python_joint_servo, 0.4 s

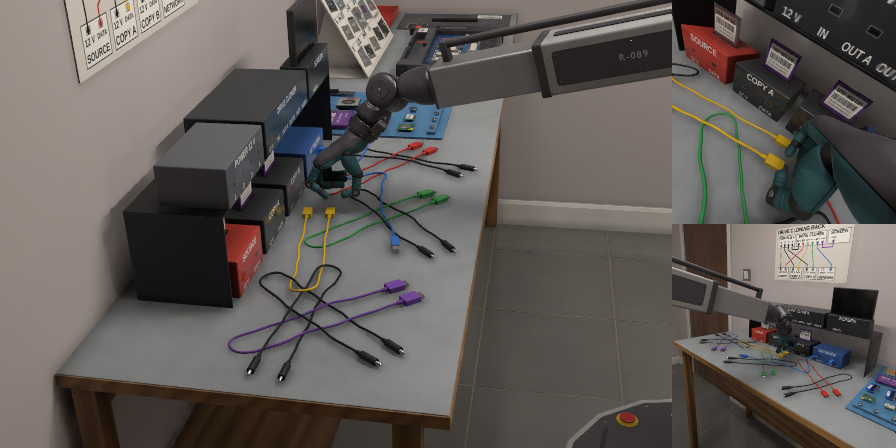R joints 0 75 173 27 -47 -28, 759 88 27, -11 18 -98, 95 31 -4, 7, tips 18 30 104, 18 66 105, 7 36 87, -9 32 78, -18 32 70. Torso joints 697. Base. Camera 117 1509 777, 37 -81 -46, -92 -39 -4
arm.servo_j([-0.003, 1.303, 0.173, 0.475, -0.818, -0.481])
arm.gripper.move(0.007)
arm.move_thumb(0.018, 0.030, 0.104)
arm.move_index(0.018, 0.066, 0.105)
arm.move_middle(0.007, 0.036, 0.087)
arm.move_ring(-0.009, 0.032, 0.078)
arm.move_little(-0.018, 0.032, 0.070)
torso.move(0.697)
base.move(0.000, 0.000, 0.000)

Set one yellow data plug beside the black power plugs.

arm.servo_j([-0.016, 1.293, 0.179, 0.467, -0.800, -0.462])
arm.gripper.move(0.013)
arm.move_thumb(0.017, 0.026, 0.104)
arm.move_index(0.017, 0.070, 0.105)
arm.move_ring(-0.009, 0.031, 0.079)
arm.move_little(-0.018, 0.033, 0.070)
